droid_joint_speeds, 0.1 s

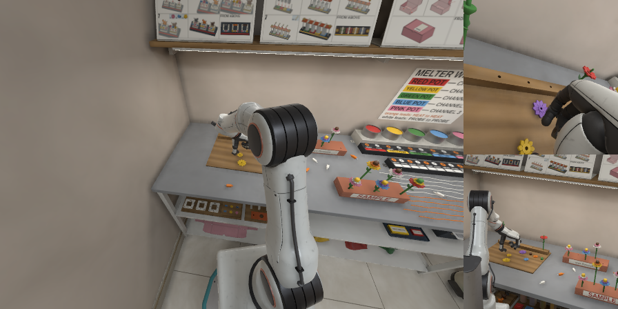R joints -11 24 102 -63 55 81, 684 9 50, 0 -1 -100, 61 -79 1, 32, tips 23 30 159, 23 103 160, 9 62 105, -14 57 94, -30 55 85. Torso joints 419. Base. Camera 23 148 688, 70 -8 -71, -12 -99 0

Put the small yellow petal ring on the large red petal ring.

[-0.02, 0.00, 0.02, -0.01, -0.01, 0.04, 0.77, 0.000, 0.000, 0.000, 0.000, 0.000, 0.000, 0.000, 0.000, 0.000, 0.000, 0.000, 0.000, 0.000, 0.000, 0.000, 0.000, 0.000, 0.000, 0.00]
